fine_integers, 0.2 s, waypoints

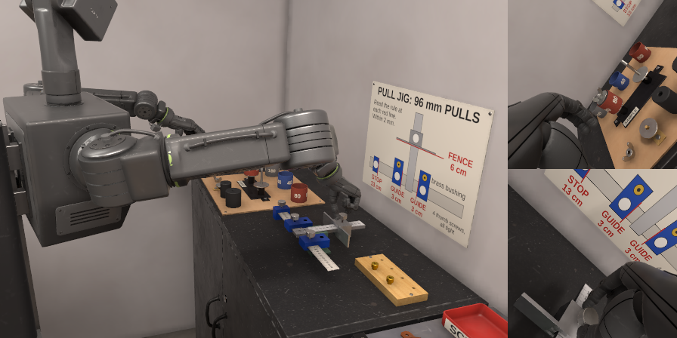R 649 -172 91, -1 -1 -100, 95 -31 -1, 8, tips 9 25 105, 17 52 106, 6 38 58, -8 34 53, -17 34 47. L 513 380 160, 32 12 -94, -90 36 -26, 53, tips 12 -6 104, 20 -72 105, 5 -72 106, -8 -34 56, -18 -33 50. Base. Camera -132 -866 561, 55 77 -33, 81 -58 2
64882,-17230,9143,25370,18503,-229,771,902,2476,10476,1683,5216,10575,554,3799,5785,-838,3394,5344,-1743,3392,4728,51312,37985,16023,-16064,22959,-1251,5345,1237,-611,10450,1978,-7224,10531,541,-7209,10557,-801,-3374,5573,-1780,-3290,5024,0,0,0

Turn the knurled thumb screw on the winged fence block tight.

64890,-17235,9236,25274,18551,-49,1108,1426,2057,10479,1221,5614,10564,554,3796,5709,-846,3392,5310,-1783,3397,4632,51286,37914,16050,-16064,22958,-1250,5409,1247,-503,10462,1976,-7244,10528,539,-7234,10556,-802,-3376,5576,-1767,-3321,4903,-40,11,-4
